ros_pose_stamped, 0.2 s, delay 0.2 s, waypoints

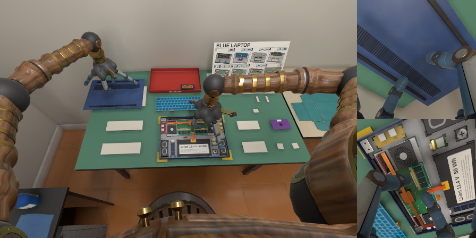R 498 -215 83, 0 0 -100, -27 96 0, 33, tips 0 -27 179, 145 0 159, 0 26 179, -144 0 159. L 854 258 78, 0 1 -100, -99 14 0, 54, tips 0 37 179, 146 0 157, 0 -37 178, -146 0 157. Base. Head -10 58. Camera 106 -13 816, 52 -9 -85, -17 -98 0
right_pose: {position: {x: 0.4976, y: -0.2152, z: 0.0830}, orientation: {x: 0.136, y: -0.991, z: 0.002, w: 0.001}}
right_gripper: {position: 0.0335}
right_thumb: {thumb_x: 0.0000, thumb_y: -0.0266, thumb_z: 0.1790}
right_index: {index_x: 0.1448, index_y: 0.0001, index_z: 0.1587}
right_middle: {middle_x: 0.0002, middle_y: 0.0265, middle_z: 0.1788}
right_ring: {ring_x: -0.1443, ring_y: 0.0002, ring_z: 0.1587}
left_pose: {position: {x: 0.8539, y: 0.2575, z: 0.0780}, orientation: {x: -0.655, y: 0.756, z: 0.005, w: 0.004}}
left_gripper: {position: 0.0543}
left_thumb: {thumb_x: 0.0000, thumb_y: 0.0367, thumb_z: 0.1786}
left_index: {index_x: 0.1461, index_y: 0.0000, index_z: 0.1573}
left_middle: {middle_x: 0.0001, middle_y: -0.0372, middle_z: 0.1785}
left_ring: {ring_x: -0.1461, ring_y: 0.0000, ring_z: 0.1574}
base: {forward: 0.0000, left: 0.0000, turn_left: 0.000}
head: {pan: -0.175, tilt: 1.013}

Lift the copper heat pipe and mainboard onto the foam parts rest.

right_pose: {position: {x: 0.5172, y: -0.1980, z: 0.0832}, orientation: {x: 0.336, y: -0.942, z: 0.000, w: -0.001}}
right_thumb: {thumb_x: 0.0000, thumb_y: -0.0263, thumb_z: 0.1790}
right_index: {index_x: 0.1462, index_y: 0.0001, index_z: 0.1577}
right_middle: {middle_x: 0.0002, middle_y: 0.0269, middle_z: 0.1790}
right_ring: {ring_x: -0.1450, ring_y: 0.0002, ring_z: 0.1579}
left_pose: {position: {x: 0.8536, y: 0.2574, z: 0.0783}, orientation: {x: -0.657, y: 0.754, z: 0.002, w: 0.003}}
left_gripper: {position: 0.0541}
left_thumb: {thumb_x: 0.0000, thumb_y: 0.0368, thumb_z: 0.1786}
left_index: {index_x: 0.1456, index_y: 0.0000, index_z: 0.1579}
left_middle: {middle_x: 0.0002, middle_y: -0.0376, middle_z: 0.1786}
left_ring: {ring_x: -0.1457, ring_y: 0.0000, ring_z: 0.1578}
base: {forward: -0.0001, left: 0.0006, turn_left: 0.000}
